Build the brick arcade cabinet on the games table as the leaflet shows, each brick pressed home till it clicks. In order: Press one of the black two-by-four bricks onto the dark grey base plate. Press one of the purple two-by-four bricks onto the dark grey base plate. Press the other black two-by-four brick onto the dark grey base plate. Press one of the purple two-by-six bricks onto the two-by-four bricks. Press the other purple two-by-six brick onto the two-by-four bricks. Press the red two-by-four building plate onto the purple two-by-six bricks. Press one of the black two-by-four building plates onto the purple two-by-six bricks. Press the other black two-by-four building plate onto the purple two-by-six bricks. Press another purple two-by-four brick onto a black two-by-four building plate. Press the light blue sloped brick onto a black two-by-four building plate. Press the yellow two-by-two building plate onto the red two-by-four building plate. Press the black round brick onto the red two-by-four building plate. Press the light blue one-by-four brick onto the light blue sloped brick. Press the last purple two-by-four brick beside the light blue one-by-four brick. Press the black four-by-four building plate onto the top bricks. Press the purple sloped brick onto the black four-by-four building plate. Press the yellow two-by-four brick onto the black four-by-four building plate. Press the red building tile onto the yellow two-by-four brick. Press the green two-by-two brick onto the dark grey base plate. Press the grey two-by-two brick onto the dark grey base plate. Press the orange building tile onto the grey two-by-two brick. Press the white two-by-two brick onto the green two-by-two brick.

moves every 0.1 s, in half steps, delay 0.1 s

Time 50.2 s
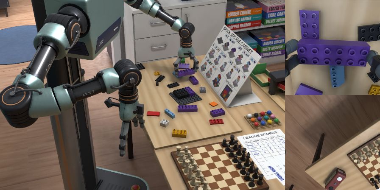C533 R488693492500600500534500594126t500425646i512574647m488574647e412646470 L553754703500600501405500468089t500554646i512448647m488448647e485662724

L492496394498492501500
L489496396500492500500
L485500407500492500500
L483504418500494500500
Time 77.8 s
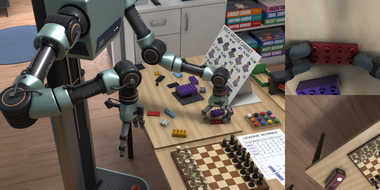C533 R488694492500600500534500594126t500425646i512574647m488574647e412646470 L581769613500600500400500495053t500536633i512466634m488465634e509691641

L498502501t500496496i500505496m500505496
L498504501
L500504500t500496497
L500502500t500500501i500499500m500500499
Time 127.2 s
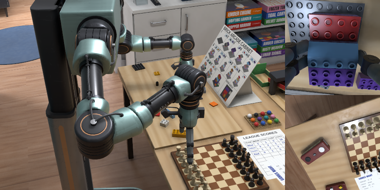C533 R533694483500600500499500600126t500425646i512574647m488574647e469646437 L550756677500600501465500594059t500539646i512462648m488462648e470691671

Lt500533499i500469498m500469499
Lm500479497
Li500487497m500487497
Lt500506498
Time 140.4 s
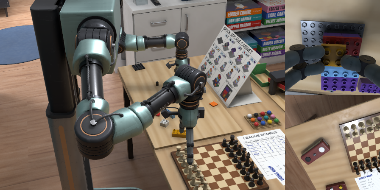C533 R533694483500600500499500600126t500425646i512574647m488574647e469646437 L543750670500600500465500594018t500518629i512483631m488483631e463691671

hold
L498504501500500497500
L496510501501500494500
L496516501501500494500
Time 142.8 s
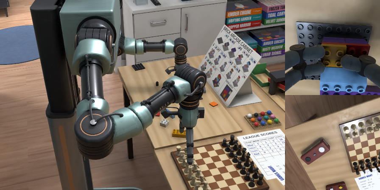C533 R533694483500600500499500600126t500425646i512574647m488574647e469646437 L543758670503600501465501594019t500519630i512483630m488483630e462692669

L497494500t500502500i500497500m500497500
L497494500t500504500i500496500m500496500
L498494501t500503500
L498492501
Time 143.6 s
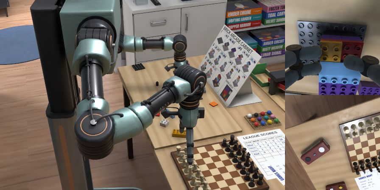C533 R533694483500600500499500600126t500425646i512574647m488574647e469646437 L541753672503600501463500593026t500522630i512479631m488479631e459689674

L438510563498476501500
L428516573498472501500
L424518578500468503500
L424518578500468503500
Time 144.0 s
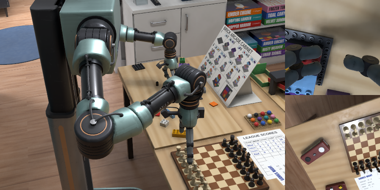C533 R532694483500600500499500600126t500425646i512574647m488574647e469646437 L527756687502600501445500584026t500522630i512479631m488479631e449675690

L433520569498472501500
L441520560498474501500
L455522546498480501500
L470520529500490500500
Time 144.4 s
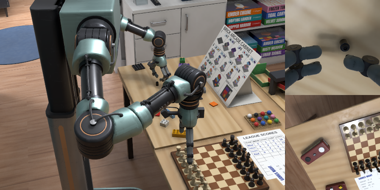C533 R532694483500600500499500600126t500425646i512574647m488574647e469646437 L515761699500600500431500572026t500522630i512479631m488479631e445663698

L483512514500496500500
hold
hold
hold
L500516500
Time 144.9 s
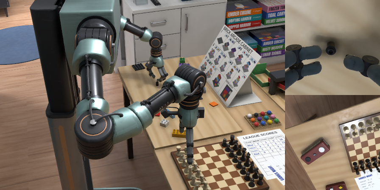C533 R533694483500600500499500600126t500425646i512574647m488574647e469646437 L513763701500600500429500571026t500522630i512479631m488479631e444663698

L500532500501502502500
L499534498
L499524498
L499512498
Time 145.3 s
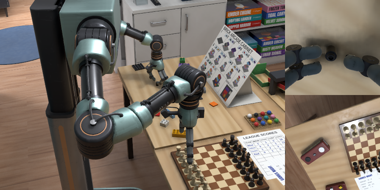C533 R533694483500600500499500600126t500425646i512574647m488574647e469646437 L513768701500600500430499571026t500522630i512479631m488479631e445670693

L499504498
hold
hold
Lt500494500i500504500m500504500
Lt500493500i500505500m500505500
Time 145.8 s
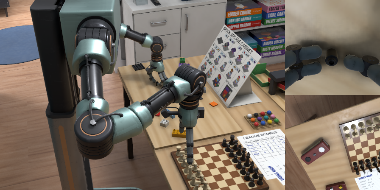C533 R533694483500600500499500600126t500425646i512574647m488574647e469646437 L513769701500600501430499571026t500522630i512479631m488479631e445671692

Li500505500m500505500
Li500505500m500505500
Lt500498500i500505500m500505500
Lt500498500i500505500m500505500
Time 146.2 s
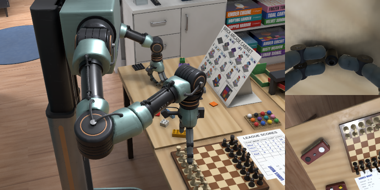C533 R533694483500600500499500600126t500425646i512574647m488574647e469646437 L513769701500600501430499571013t500516630i512485631m488485631e445671692

Lt500497500i500505500m500505500
Lt500496500i500505500m500505500
Lt500501499i500501500m500505500
Lt500499498i500501499m500501499
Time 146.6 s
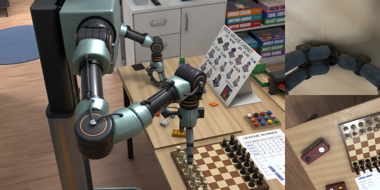C533 R532694483500600500499500600126t500425646i512574647m488574647e469646437 L513769701500600501430499571007t500514631i512489631m488490631e445671692

Lt500497497i500502498m500502498
Lt500495497i500503498
L500496500i500502499
L499486498t500496499i500503499m500502499
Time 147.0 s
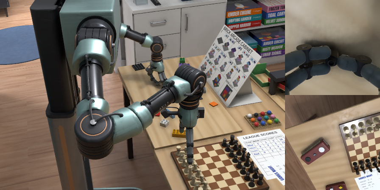C533 R533694483500600500499500600126t500425646i512574647m488574647e469646437 L513769701500600501430499571006t500514629i512490630m488490631e445671692

L502474496m500503499
L513464487499498498500m500503498
L524456476498496497500i500504498
L538456462496494495500
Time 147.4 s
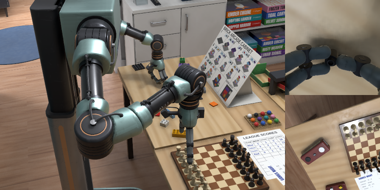C533 R532694483500600500499500600126t500425646i512574647m488574647e469646437 L515764699500600500429500571006t500513629i512490631m488490631e445667696

L552458450495494497500
L563462442493492495500m500504498
L565466440495492494500
L559472445496494495500
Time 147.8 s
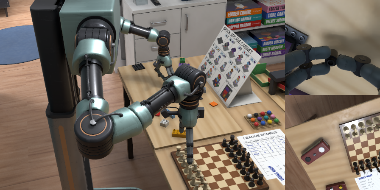C533 R533694483500600500499500600126t500425646i512574647m488574647e469646437 L527756689504600497426505567006t500513629i512490631m488490631e450673692

L549480453496494495500t500496498
L537490466
L524500476499498498500
L511502488i500505497
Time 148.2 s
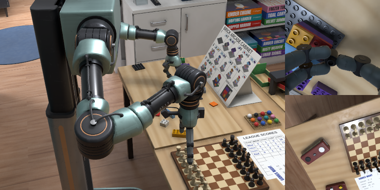C533 R533694483500600500499500600126t500425646i512574647m488574647e469646437 L537752680506600495424508564006t500513629i512490631m488490630e455681685

hold
hold
hold
hold
L500506500499500498500
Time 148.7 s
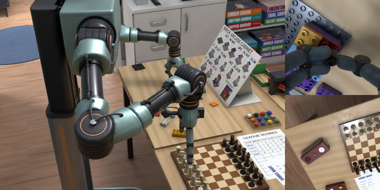C533 R532694483500600500499500600126t500425646i512574647m488574647e469646437 L538753679507600495424508564006t500513629i512490631m488490630e455682684

L498512501
L498512501
L498508501
L500506500
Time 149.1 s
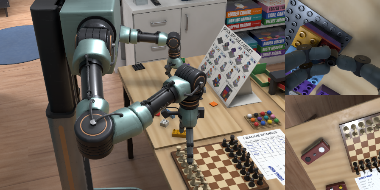C533 R533694483500600500499500600126t500425646i512574647m488574647e469646437 L538755679507600494424509564006t500513629i512490631m488490630e455683683

L497506500
L497512500
L497516500
L497516500
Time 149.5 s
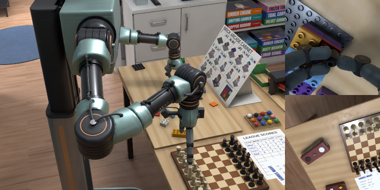C533 R532694483500600500499500600126t500425646i512574647m488574647e469646437 L538757679507600494424509564006t500513629i512491630m488490630e456683682

hold
L498500501
L498496501
L498496501
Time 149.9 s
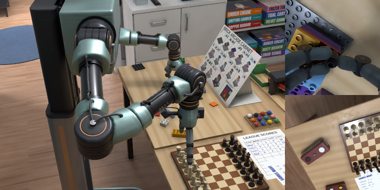C533 R533694483500600500499500600126t500425646i512574647m488574647e469646437 L538758679507600494424509564006t500513629i512491630m488490630e456684682

hold
hold
hold
L497496500t500498499i500502499m500503498
L498494501t500501500i500501500m500501500
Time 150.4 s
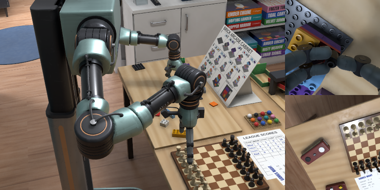C533 R533694483500600500499500600126t500425646i512574647m488574647e469646437 L538757679507600494424509564006t500513629i512491630m488490631e455684682

L498494501t500502500i500498500m500498500
L500492500t500503500i500497500m500497500
L499482498t500504500i500495500m500495500
L497470493500498500500t500508500i500491500m500491500
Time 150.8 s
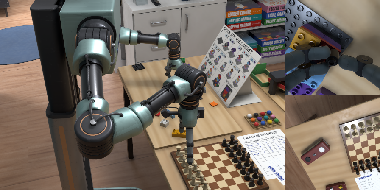C533 R533694483500600500499500600126t500425646i512574647m488574647e469646437 L538755679507600494424509564012t500517630i512488630m488487631e455683683

L490470472498482501500t500506500i500491500
L485478446498464501500
L480492424498444504500t500501500
L478506408498430504500
